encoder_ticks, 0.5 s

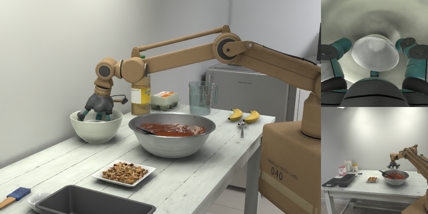R joints 26 72 105 -5 77 -97, 759 -378 65, 17 -18 -97, 32 94 -12, 92, tips 0 -57 119, 47 27 120, -50 29 120. Torso joints 17. Camera 1008 1111 509, -31 -92 -25, -95 32 2
2344,2870,3243,1988,2921,941,92,0,-57,119,47,27,120,-50,29,120,17

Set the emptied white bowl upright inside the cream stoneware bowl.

2341,2784,3148,1987,2922,943,106,0,-63,119,55,32,119,-55,32,119,17
